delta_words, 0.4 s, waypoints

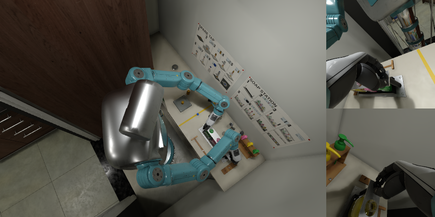R 431 1183 92, 1 100 -3, 35 -4 -94, 18, tips 14 30 124, 23 63 124, 6 63 125. L 288 1183 314, -2 100 -3, 50 3 87, 18, tips 15 -30 124, 24 -63 124, 6 -63 125. Base. Camera 2169, -2 94 34, 100 2 0

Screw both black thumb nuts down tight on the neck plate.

R right 1 up 1 near 1 ccw 18 open 6t500498500i500503500m500503500 L near 1 ccw 17 open 6t500502500i500497500m500497500 B500500500
